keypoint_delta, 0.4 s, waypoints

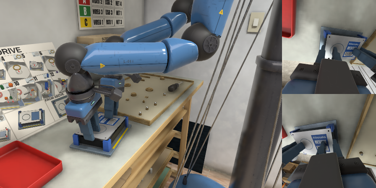R -97 306 606, -7 97 -23, 29 24 93, 26. L -135 304 486, 7 97 23, 29 -24 93, 26. Base. Camera 360, 1 36 93, 100 -2 0

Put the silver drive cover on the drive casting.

R499500498501500502498499493 L501503501500499499503498507
